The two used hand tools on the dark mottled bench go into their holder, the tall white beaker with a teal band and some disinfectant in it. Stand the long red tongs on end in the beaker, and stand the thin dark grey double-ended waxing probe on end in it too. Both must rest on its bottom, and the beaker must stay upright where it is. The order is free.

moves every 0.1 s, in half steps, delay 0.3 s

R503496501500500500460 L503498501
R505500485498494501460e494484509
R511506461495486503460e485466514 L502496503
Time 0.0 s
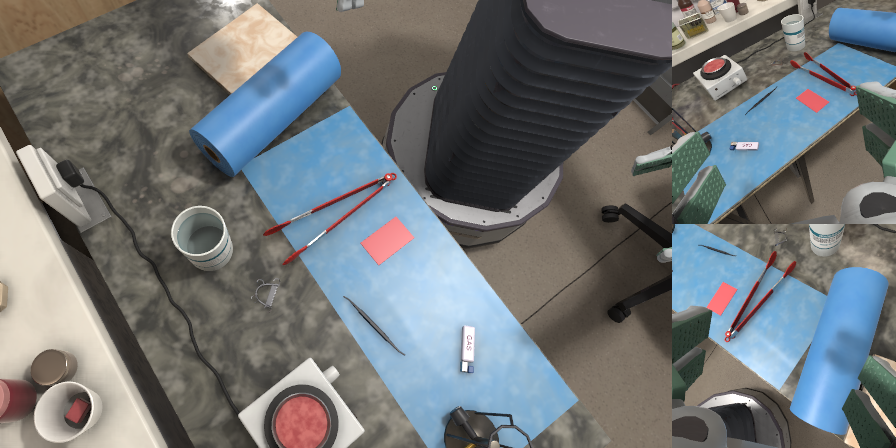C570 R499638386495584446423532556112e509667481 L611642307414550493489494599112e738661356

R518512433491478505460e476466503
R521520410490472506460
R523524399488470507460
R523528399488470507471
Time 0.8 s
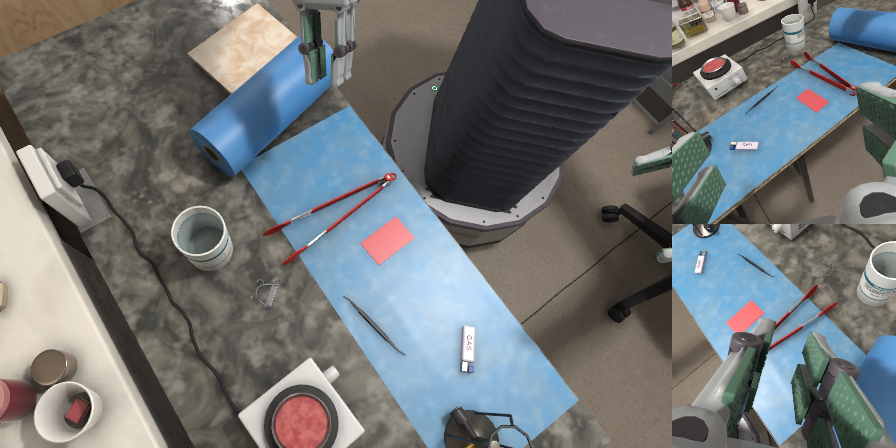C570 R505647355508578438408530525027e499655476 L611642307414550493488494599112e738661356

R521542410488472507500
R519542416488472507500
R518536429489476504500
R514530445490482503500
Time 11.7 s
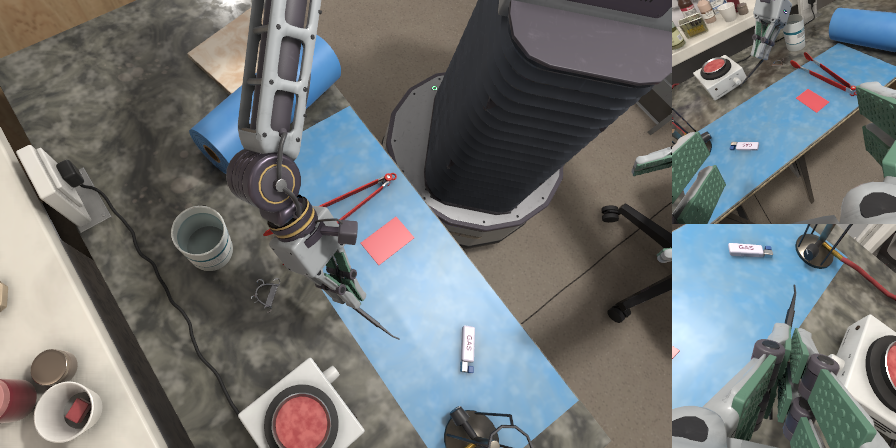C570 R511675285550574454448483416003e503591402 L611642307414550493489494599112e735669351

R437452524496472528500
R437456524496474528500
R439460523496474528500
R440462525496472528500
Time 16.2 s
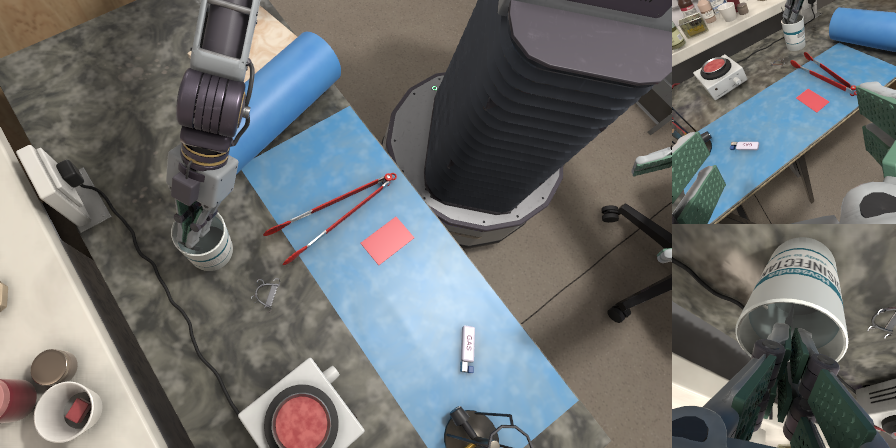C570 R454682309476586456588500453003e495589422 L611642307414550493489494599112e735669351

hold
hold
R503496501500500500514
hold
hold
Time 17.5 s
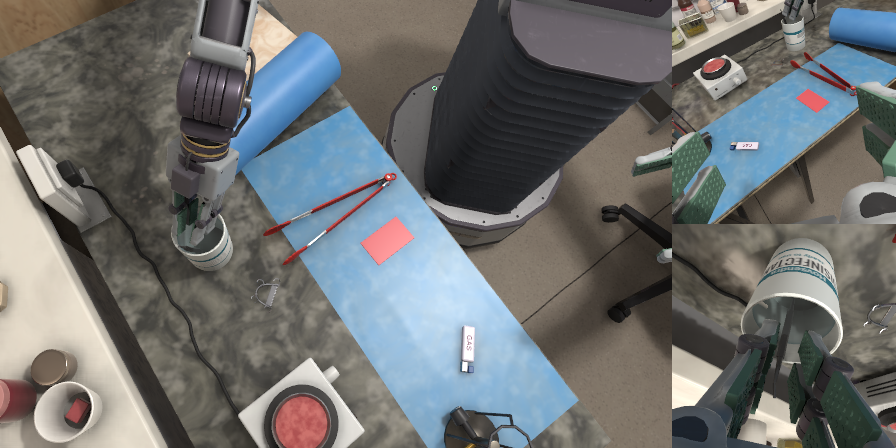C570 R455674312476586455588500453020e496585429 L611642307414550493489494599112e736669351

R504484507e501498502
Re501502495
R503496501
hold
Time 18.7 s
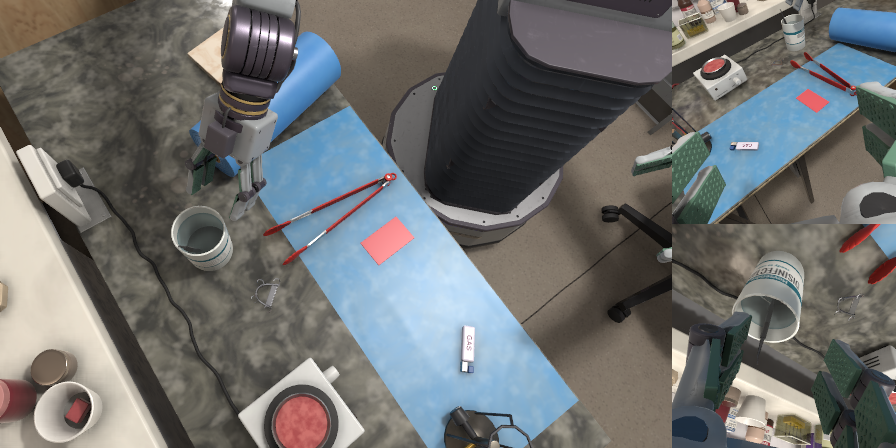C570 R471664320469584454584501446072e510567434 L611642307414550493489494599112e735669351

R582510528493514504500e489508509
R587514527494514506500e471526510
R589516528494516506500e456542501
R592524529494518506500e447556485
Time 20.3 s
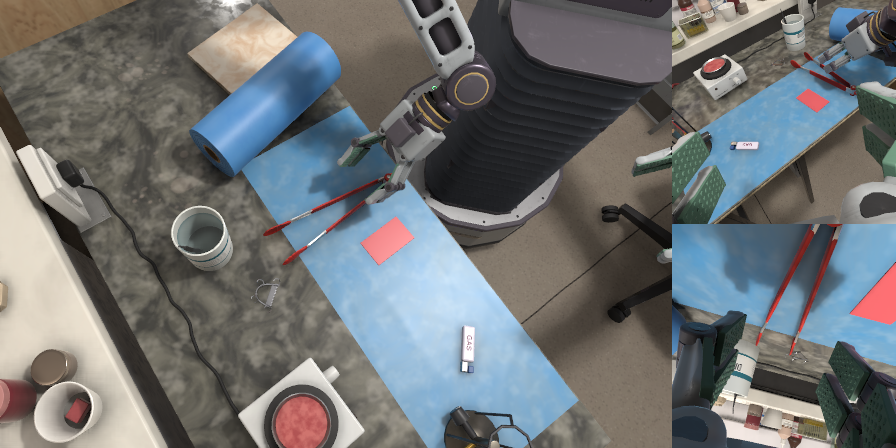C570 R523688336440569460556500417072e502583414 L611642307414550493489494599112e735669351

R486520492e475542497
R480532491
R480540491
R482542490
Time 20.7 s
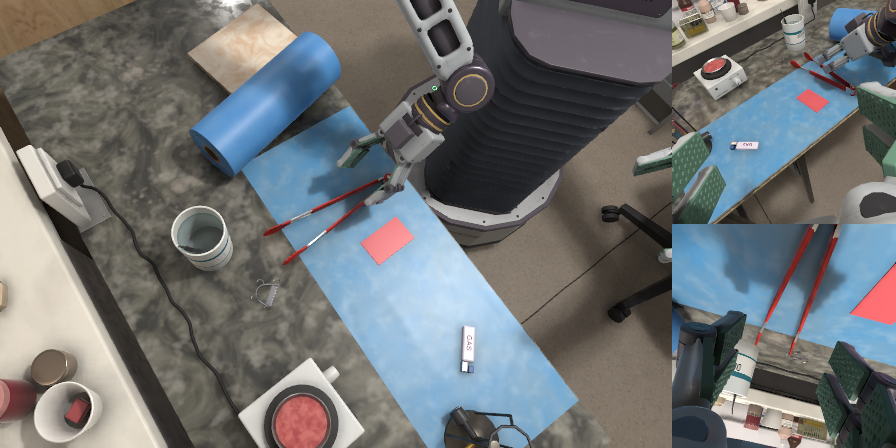C570 R522690335440569460556500417072e499588414 L612642307414550493489494599112e735669351

R486540492
R491532496
R496522500
R500512500
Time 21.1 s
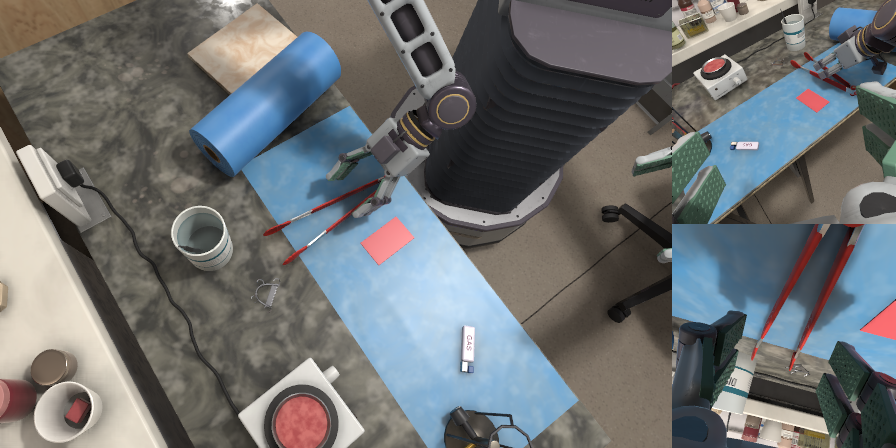C570 R517699333440569460555500417072e499592409 L611642307414550493489494599112e735669351

R503506501
hold
hold
R501496502499500498460
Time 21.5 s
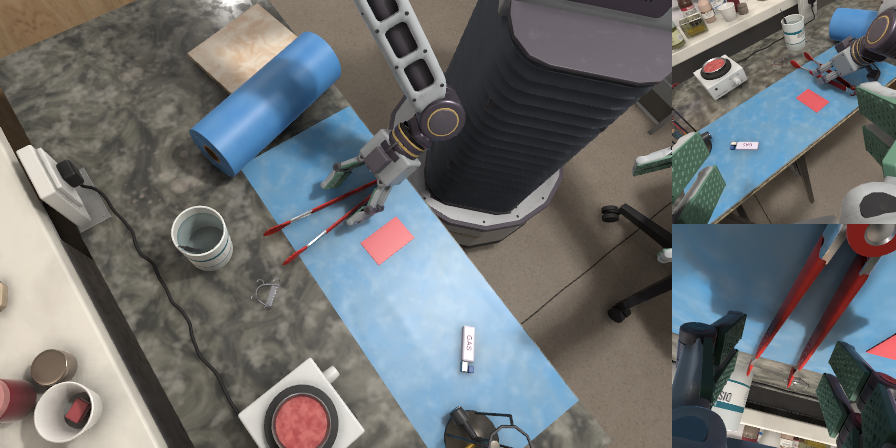C570 R516704332440569460556500417072e499594406 L611642307414550493489494599112e735669351

R501496502499500498460
R501496502500500500460
R501498502500500500460
R501498502500500500475
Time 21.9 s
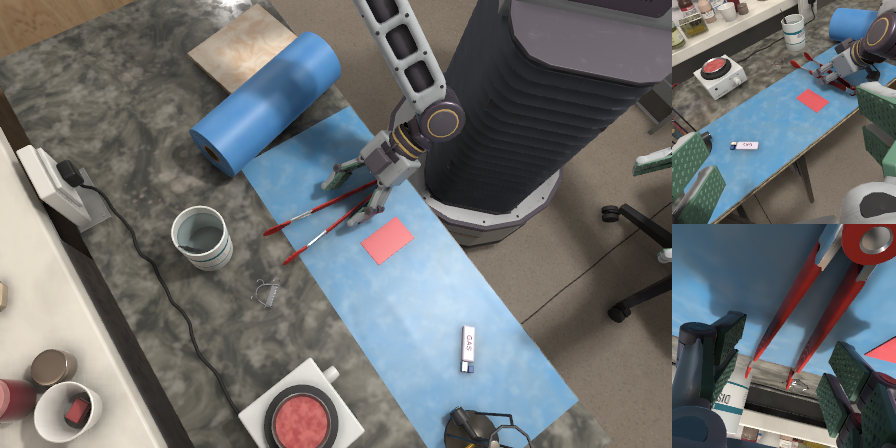C570 R516704332440570460556500417068e499594407 L611642307414550493489494599112e735669351

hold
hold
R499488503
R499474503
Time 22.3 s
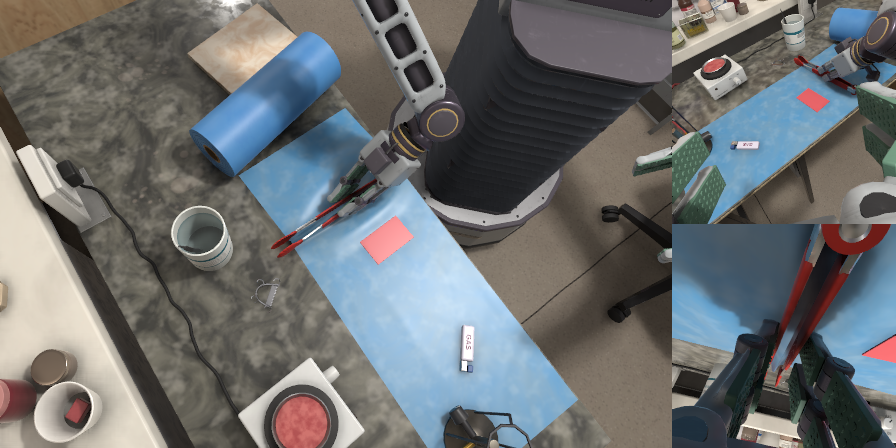C570 R516704332440570460556500417021e499594407 L611642307414550493489494599112e735669351

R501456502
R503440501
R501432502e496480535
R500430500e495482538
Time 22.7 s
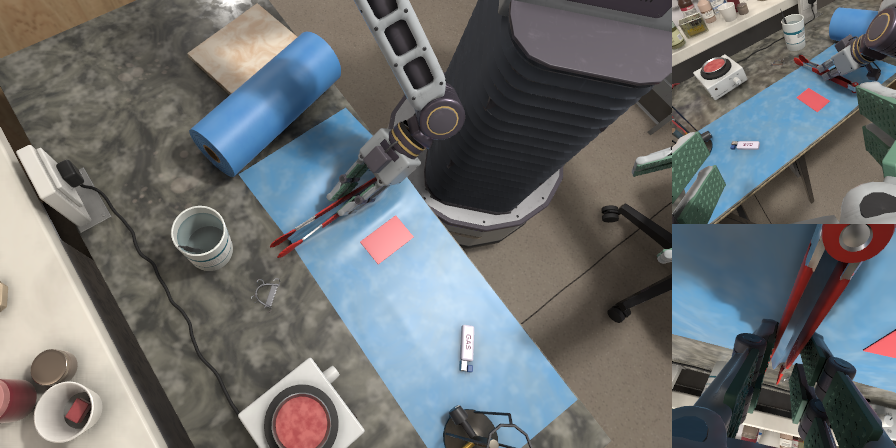C570 R516701332441570460556500417025e499592410 L611642307414550493489494599112e735669351

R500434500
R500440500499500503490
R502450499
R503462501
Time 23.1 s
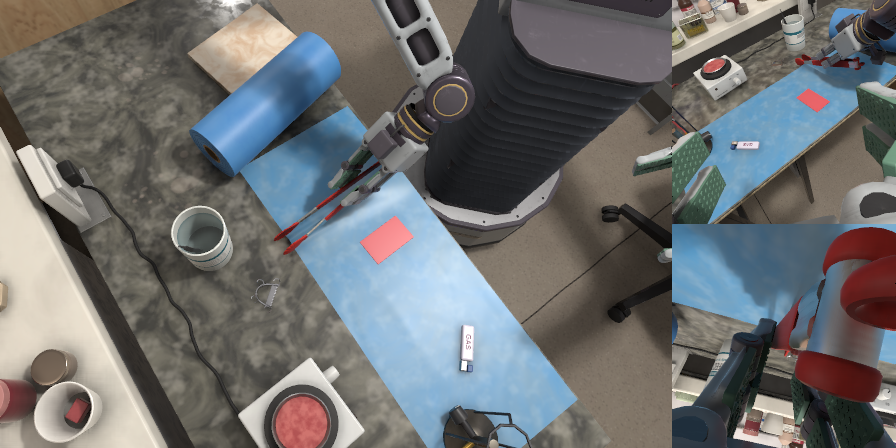C570 R516687332441570460556500417026e497588419 L611642307414550493489494599112e735669351

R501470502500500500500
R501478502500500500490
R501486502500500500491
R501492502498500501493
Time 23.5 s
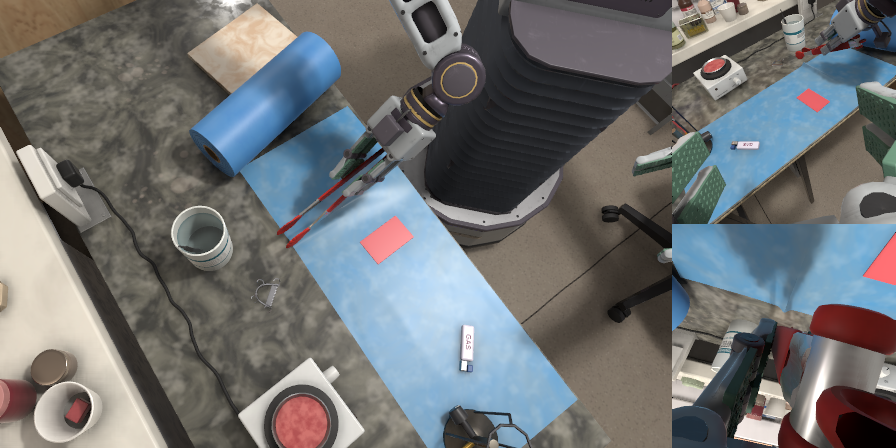C570 R516678332440569460556500417018e498585424 L611642307414550493489494599112e735669351

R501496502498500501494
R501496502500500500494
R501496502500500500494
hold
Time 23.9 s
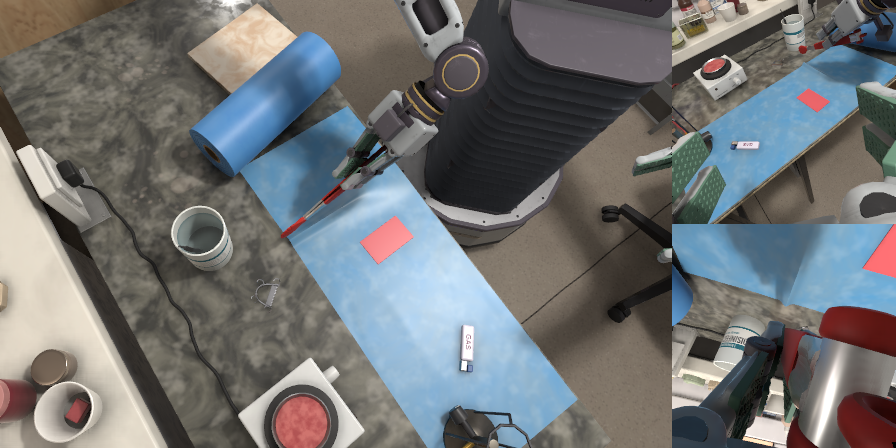C570 R516676332441570460556500417012e497585425 L611642307414550493489494599112e735669351

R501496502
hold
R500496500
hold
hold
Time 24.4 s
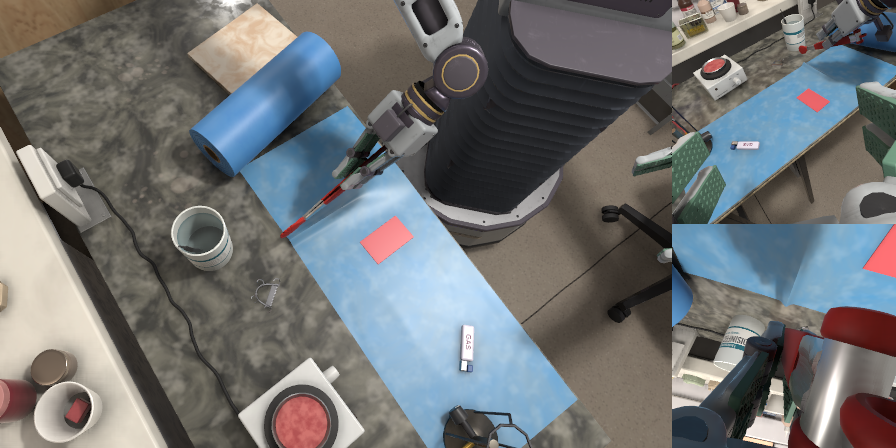C570 R516676332441570460556500417011e497585425 L611642307414550493489494599112e735669351

R502478496496508498500
R504460491493518492500
R502444485488526488500
R499436482487530487500
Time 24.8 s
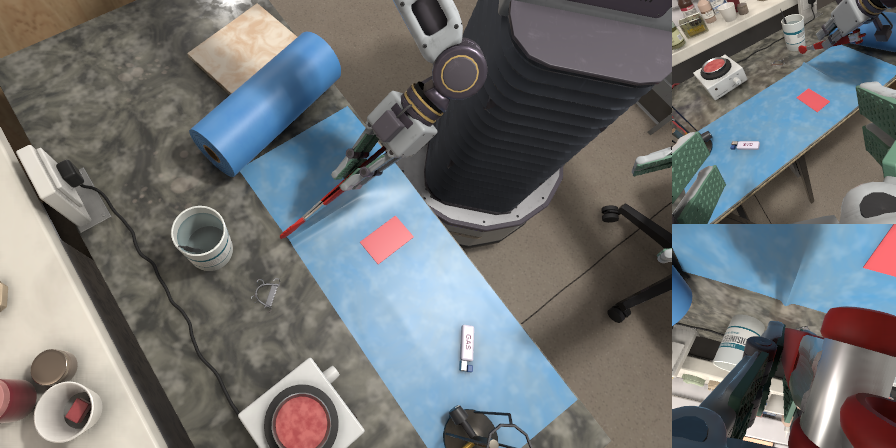C570 R516675331440570460554498416011e498584425 L611642307414550493489494599112e735669351

R495434480486532485500
R492434479486532485500e502496496
R489438481485532486500e502498496
R487442482485532486500
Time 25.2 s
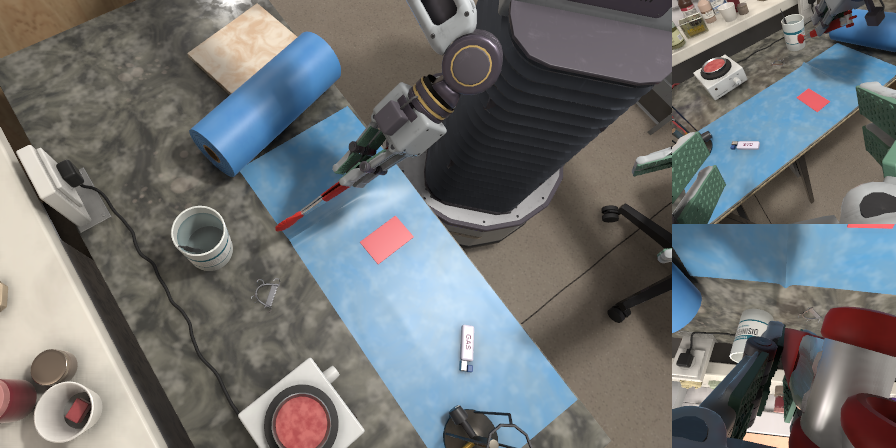C570 R516662327440573467534486407011e499582425 L611642307414550493489494599112e735669351

R484444482486532485500
R481446481486532485500
R478448483485532486500
R476450484485532486500
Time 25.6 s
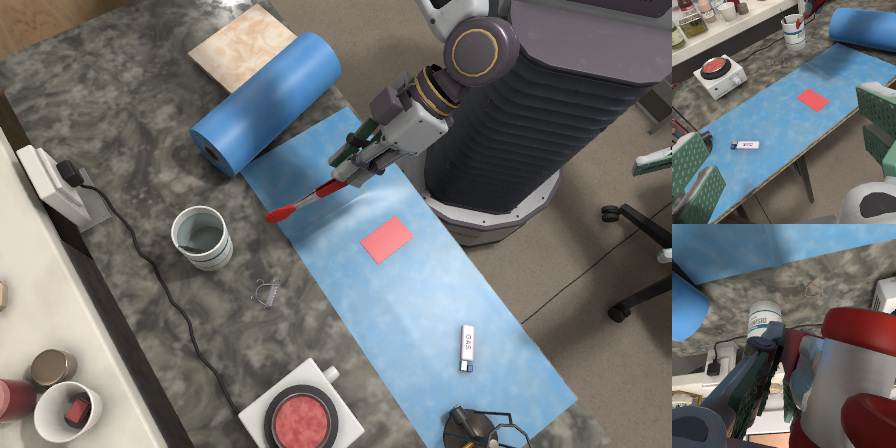C570 R513650323442577474508473404011e500581425 L611642307414550493489494599112e735669351

R475454485486532485500
R473458486486532485500
R471460487485530486500
R467462487485532486500
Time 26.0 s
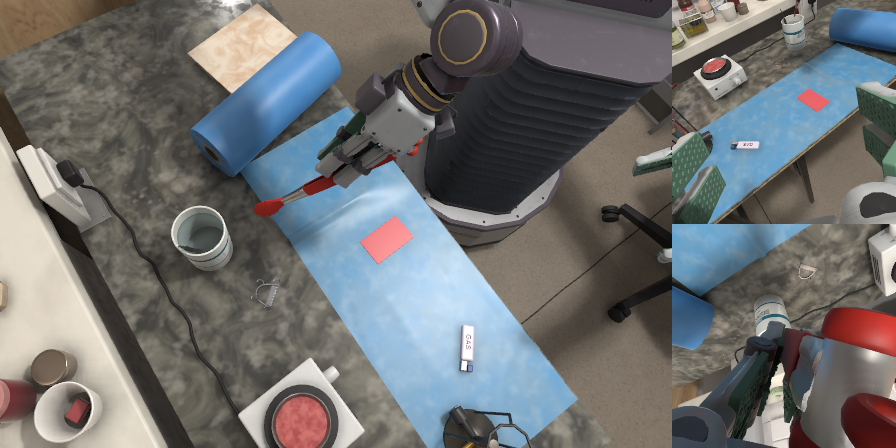C570 R507640319446582479480464409011e501580425 L611642307414550493489494599112e735669351

R466466490486532485500
R466468490486532485500
R464472491485532486500
R463474492485532486500e496510489
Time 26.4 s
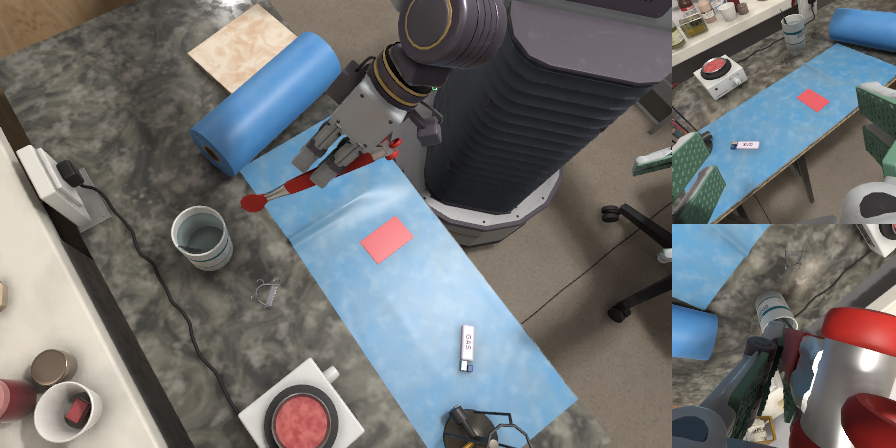C570 R500633316452586483455459421011e501580424 L611642307414550493489494599112e735669351

R462478495486532485500
R460480496486532485500
R460482496485532486500
R461486498485532486500
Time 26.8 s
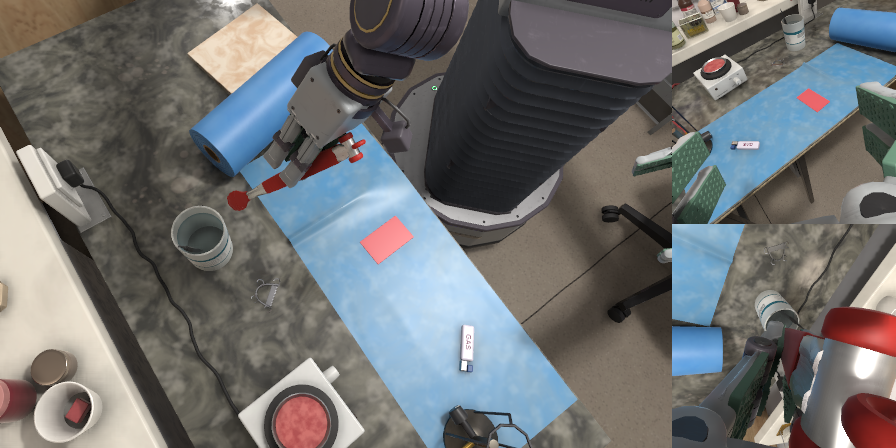C570 R491628314459590484432459439011e500581423 L611642307414550493489494599112e735669351

R462490499486530485500
R461492500486532485500
R460494503486532485500
R463498504486532485500
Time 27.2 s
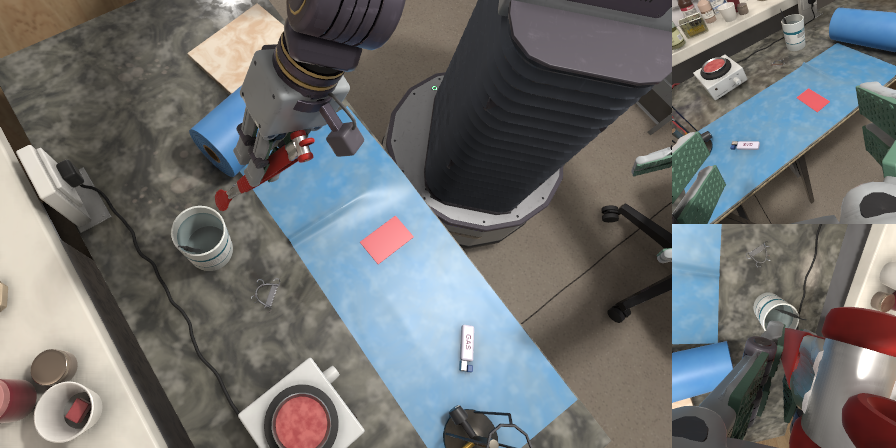C570 R482625313467593484415463462011e499583423 L611642307414550493489494599112e735669351

R464502506486532485500
R462504507485532486500
R465506507485532486500
R467508511486532485500e486522504
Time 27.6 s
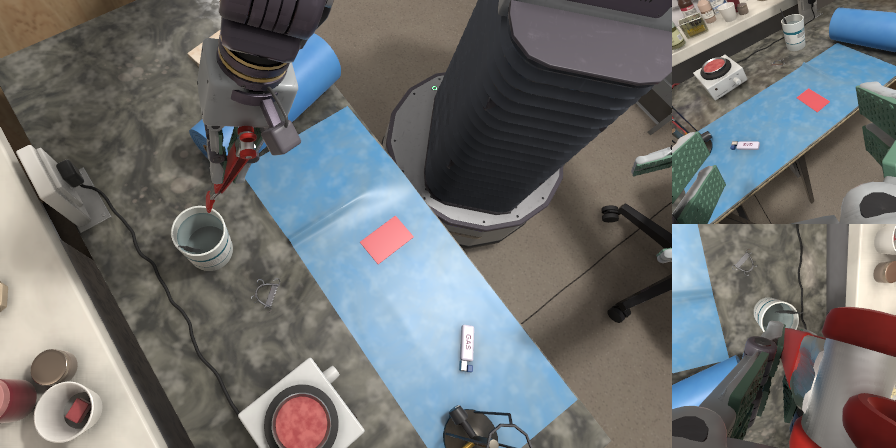C570 R473626313474595481405472488011e497586424 L611642307414550493489494599112e735669351

R470514511486530485500
R471518513486530485500
R472520515486532485500
R476520514486532485500
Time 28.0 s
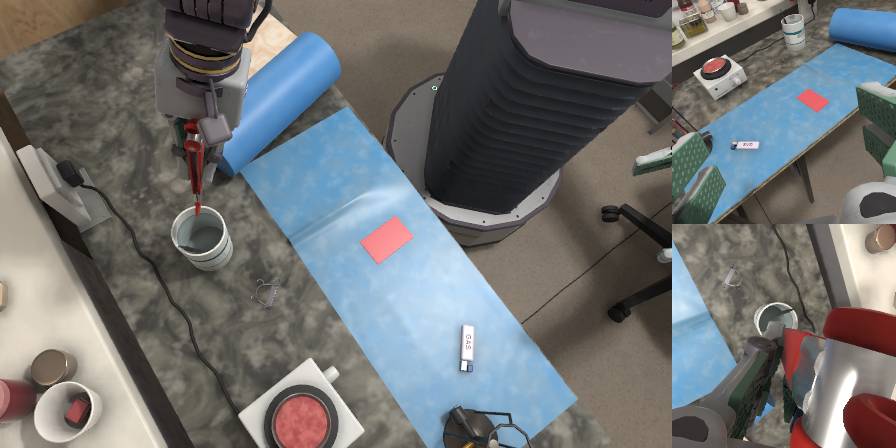C570 R465629315481595476402484514011e494591427 L611642307414550493489494599112e735669351

R483518515490526487500
R490512511492518491500
R497504507
hold
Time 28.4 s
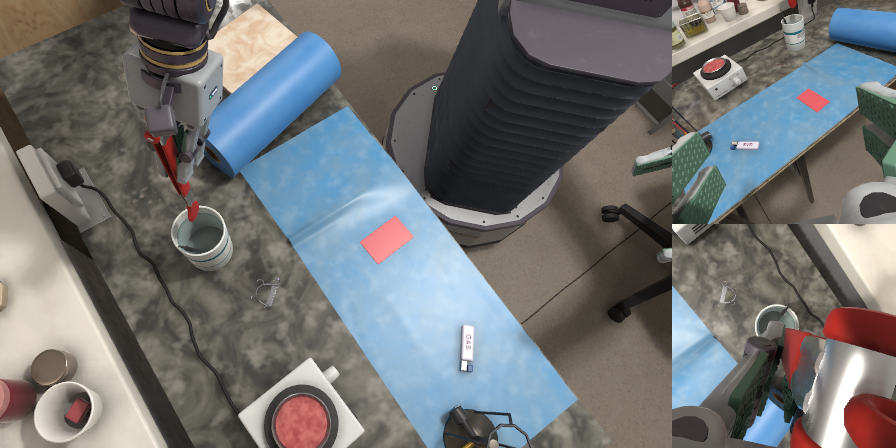C570 R459635317486595472407497537011e491595431 L611642307414550493489494599112e736669351

R502494503500500500500
hold
R504498502
R505514504498500501500
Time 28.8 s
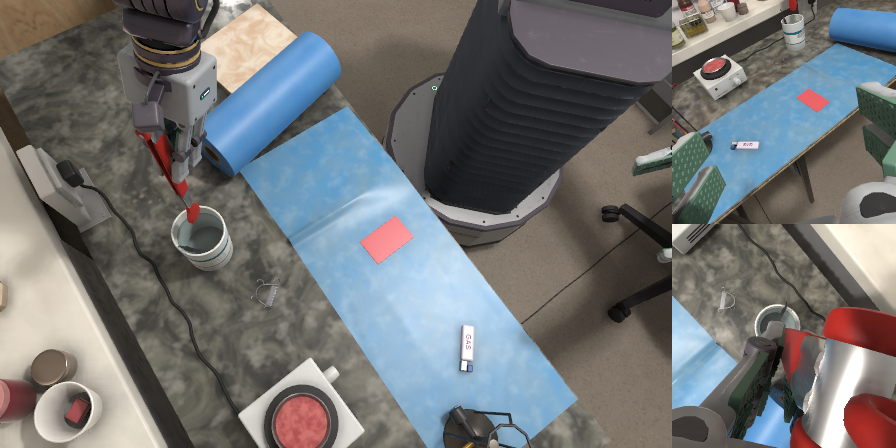C570 R458636318487595470409500540011e490596432 L611642307414550493489494599112e736669351

R506534506497500502500
R505552509496500500500
R506564510496500500500
R506572510494500501500e485542518
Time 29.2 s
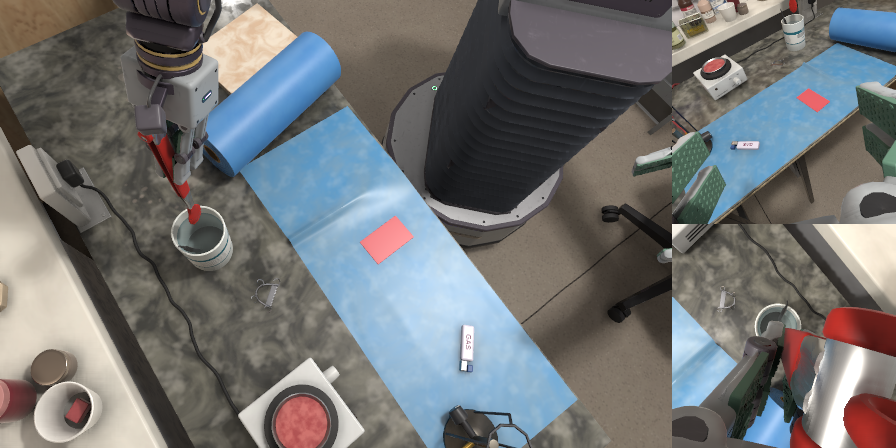C570 R458640318486594469409500540011e489598434 L611642307414550493489494599112e735669351

R508570509494500501500e486544520
R508566509495500503500
R508554509495500503500
R505542509
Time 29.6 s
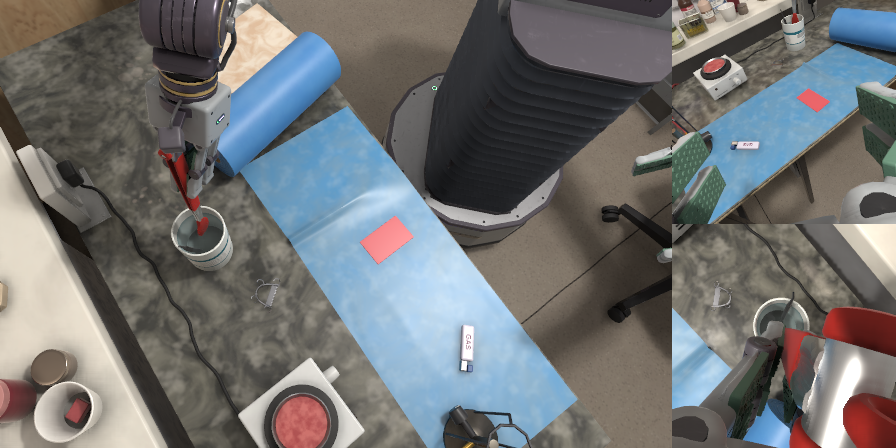C570 R459656320485593466409501541011e486608439 L611642307414550493489494599112e735669351

R504530507
R505520504498500501500
R505512504
R502506503
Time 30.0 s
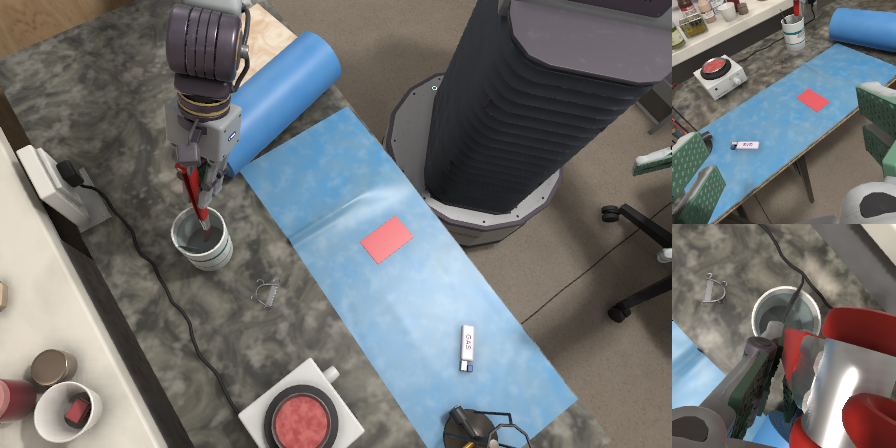C570 R459667321484592464409500541011e484612442 L611642307414550493489494599112e735669351

R502502503
hold
hold
hold
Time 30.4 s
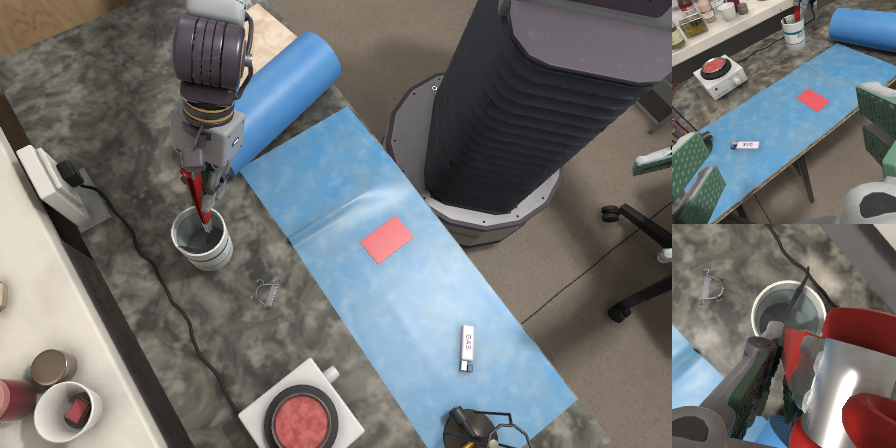C570 R459670321484592463409500541011e484614442 L611642307414550493489494599112e735669351

hold
hold
R505494504
hold
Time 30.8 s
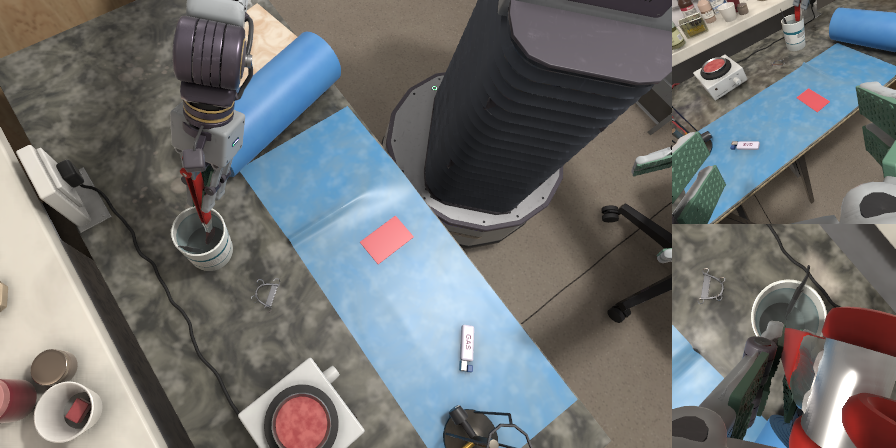C570 R459670321484592463409500541011e484614442 L611642307414550493489494599112e735669351

hold
hold
R501496502500500500540
R501496502500500500540
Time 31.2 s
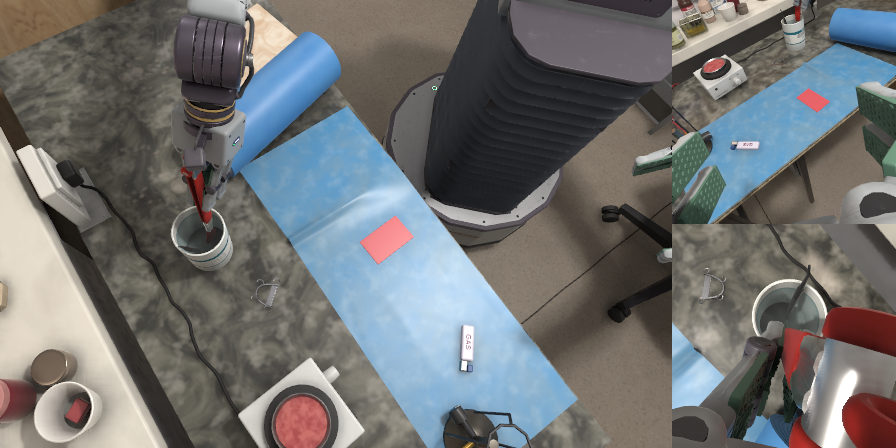C570 R460670321484592463409500541011e484614443 L611642307414550493489494599112e735669351

R504496502498500501540
R504494502498500501540
R502496503500500500538
hold
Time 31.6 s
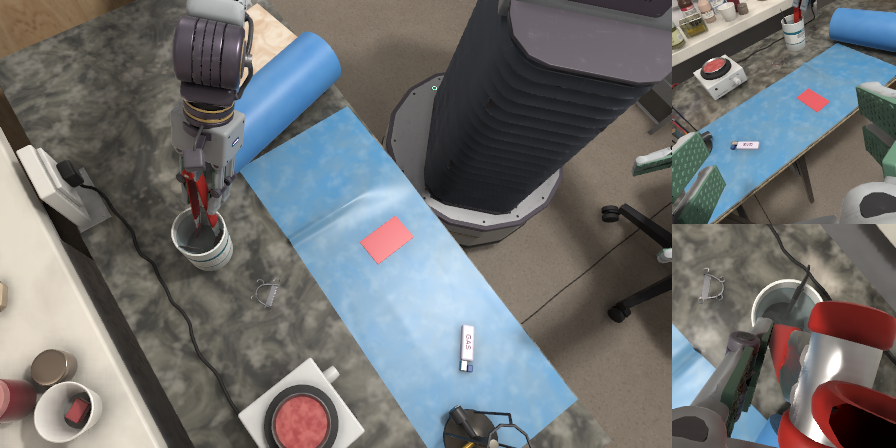C570 R460670321483591463409500541047e484614443 L611642307414550493489494599112e735669351

hold
hold
R508490514
R517478532
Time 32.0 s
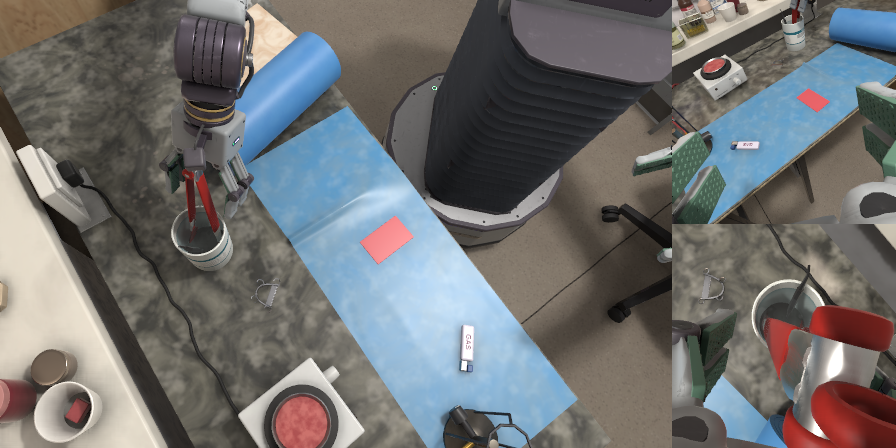C570 R459670321484591463409500541084e484614443 L611642307414550493489494599112e735669351

R525468548
R529462560
R533458566
R536454572e507592535
